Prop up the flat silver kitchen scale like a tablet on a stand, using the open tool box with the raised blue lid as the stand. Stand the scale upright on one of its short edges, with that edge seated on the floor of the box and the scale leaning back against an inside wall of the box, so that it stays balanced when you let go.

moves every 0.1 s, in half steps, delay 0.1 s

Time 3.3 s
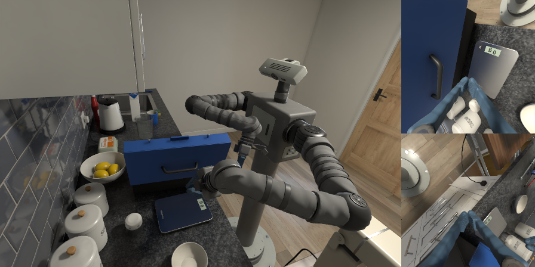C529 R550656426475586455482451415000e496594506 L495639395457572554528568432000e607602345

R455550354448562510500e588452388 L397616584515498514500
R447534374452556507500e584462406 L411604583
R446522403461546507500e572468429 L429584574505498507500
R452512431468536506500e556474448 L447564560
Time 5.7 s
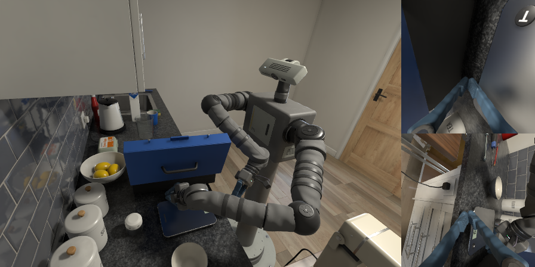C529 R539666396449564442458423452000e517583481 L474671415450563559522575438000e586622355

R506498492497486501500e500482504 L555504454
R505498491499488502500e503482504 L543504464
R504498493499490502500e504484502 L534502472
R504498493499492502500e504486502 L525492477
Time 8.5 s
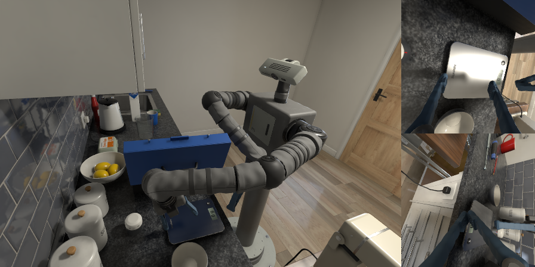C529 R541665394455561435465421450000e518578481 L491662378525593526589468532104e557593371

R498502499 L497504501
R497506501 L495508502501500503500
R496508500e504496497 L492510503503500504500
R496510500e506494496 L489512504504500506500
R497510501 L489512504
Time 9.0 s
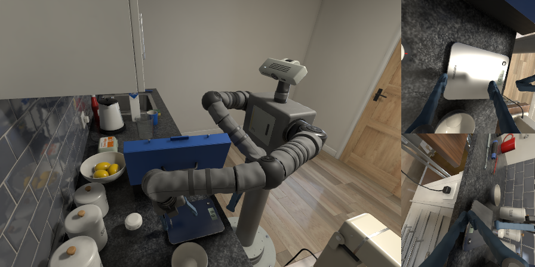C529 R540666394455562435464421450000e518578481 L490663379524594526589468532104e557594372

R497510501 L490512502502502505500
R497510501 L490514502502502505500
R496510500e504498497 L490514502502502505500
R496508500e506496496 L492514503502500505500
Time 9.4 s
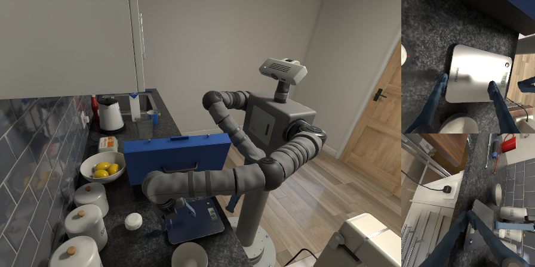C529 R540667394455561435464421450000e519578481 L489665379522594527590470531104e557595371

R496510500e507494495 L492514503502500505500
R497512501e507496495 L495514502
R500514500e508498493 L497514501
R500516500e511498492 L498516499
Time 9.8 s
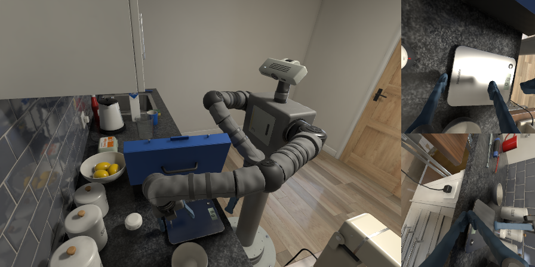C529 R539669394455561435465421450000e520578480 L488667379519594528591472530104e558597371

R500516500 L500516500
R498514499 L500516500
R498514499501500498500 L500516500
R500514500 L500516500
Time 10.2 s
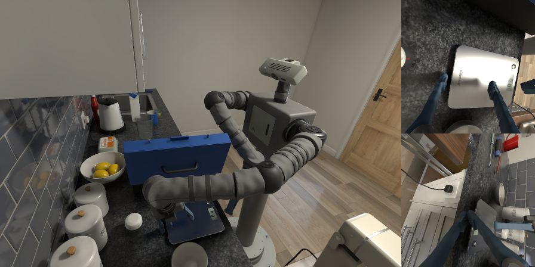C529 R539671394455561435465421450000e521578479 L487669379519594528591473530104e558598371

R500514500503500499500 L500516500
R500498500500500500500 L500500500
hold
hold
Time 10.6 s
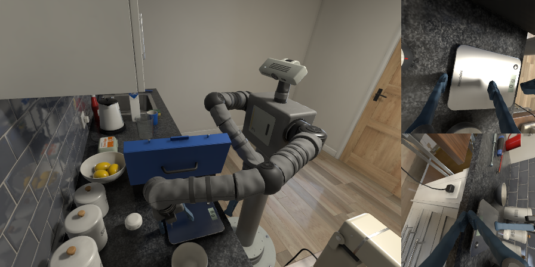C529 R539673394455562436464422449000e521579479 L487671379518594528591473531103e558599371

hold
hold
hold
R500502500 L512496504503500495500
R499504502502500501500 L523494507504500488500
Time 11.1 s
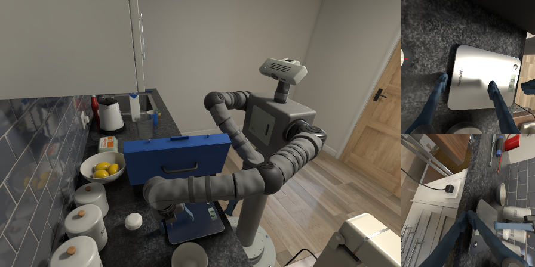C529 R539672394455562436464421450000e521578479 L487671379519594528591473530104e558599371

R497504501 L531490509505500485500
L533490510506502483500
L529492510505500485500
L525492508505500487500
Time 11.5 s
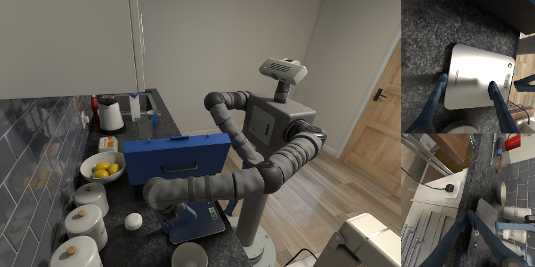C529 R539672394455562436464422449000e521578479 L491669380525592530589466530105e557598371

L519490507
R498500499 L512482506
L508470506503500495500
R496500498 L508456506503500495500
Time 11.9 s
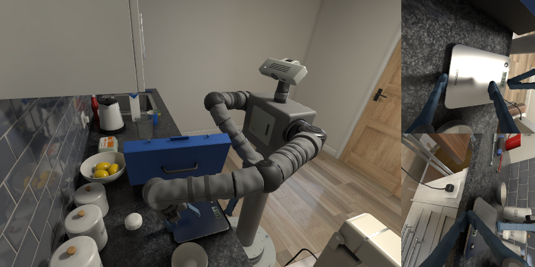C529 R538673394455562436464422449000e521578479 L494668381529590532587461529104e557597372

R492500498e503496499 L511446505504500493500
R490500497497500501500e503494499 L514442507506500492500
L521442508507498490500
L527444509510498489493
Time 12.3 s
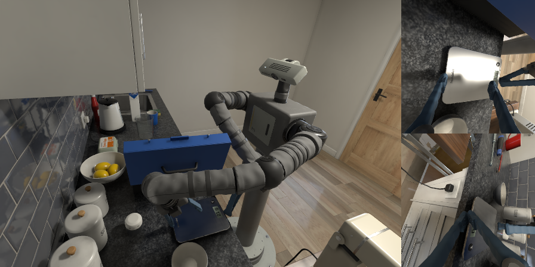C529 R538672394455562436465421449000e521578479 L496660382532589533586458528104e557593372

R495502497 L533444510510498489500
R495504497 L537444512511498488476
R493504496 L533448510509496487500
R490504497 L529454510508498488472
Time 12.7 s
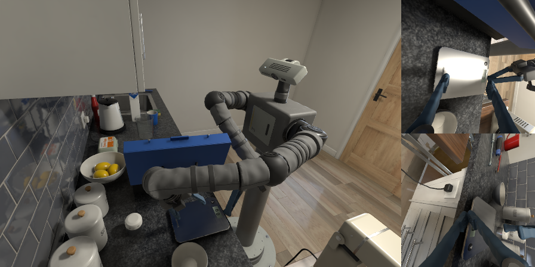C529 R538672393455561435465421450000e521578479 L500652384537585538583452527083e559589371

L523464507507498490500
L521470508507498490460
L517474506505498489460
L514476507505500491460
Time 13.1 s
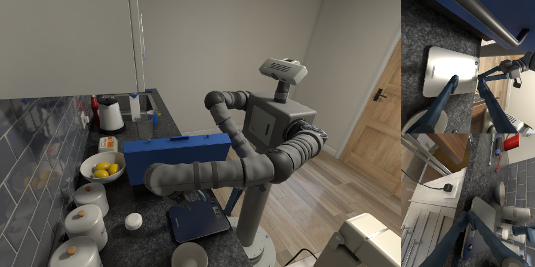C529 R537672393455561435465421450000e521578479 L505645385541581542580446526039e560585370

L517476506
L521478508
L518484505
hold
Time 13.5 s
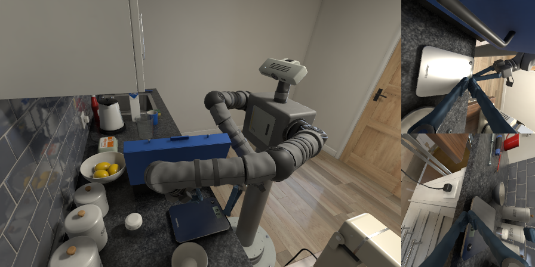C529 R537672393455561435465421450000e521578479 L508641386543579543578443525000e562583369

hold
hold
hold
L484520492495500506540
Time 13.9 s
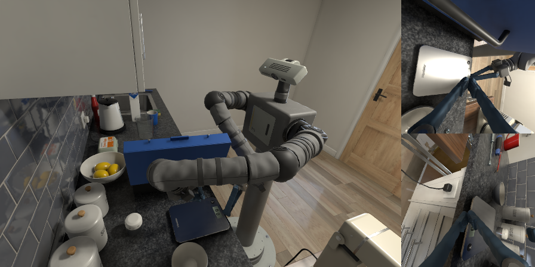C529 R537672393455561435465421450000e521578479 L509640387544579543578443525000e563582368

L468542484491500513540
L447570473485502521540
L431590467481502529540
L421602466479502532540
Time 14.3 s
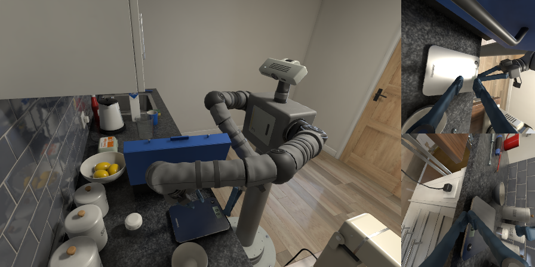C529 R537672393454561435465421450000e521578479 L504647384538584539582450527039e562585369

L421608471480502530500
L433602477484500523500
L449592485489500517500
L468570493
